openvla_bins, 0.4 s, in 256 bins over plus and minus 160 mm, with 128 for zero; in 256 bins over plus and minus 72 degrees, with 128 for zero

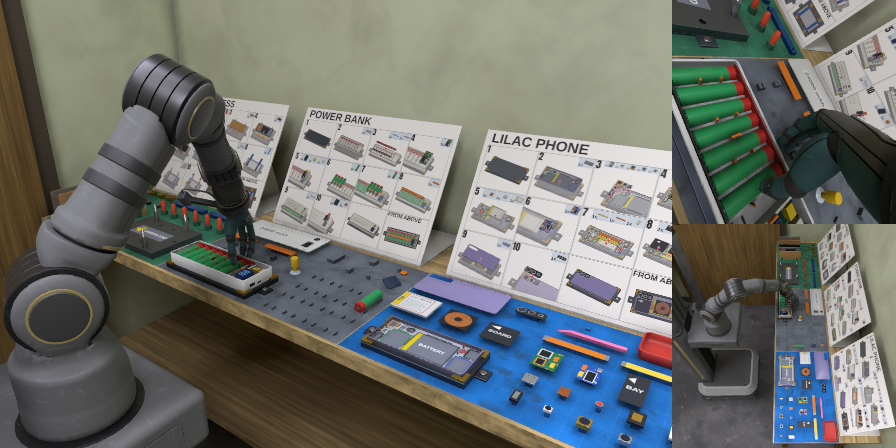R -195 64 1093, -3 98 18, 27 -16 95, 43, tips 10 10 104, 18 65 106, 3 66 106. Base. Camera 494, -2 -93 -37

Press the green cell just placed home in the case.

132 101 115 128 125 127 102 126 128 128 128 125 128 128 125 128 128 128 128
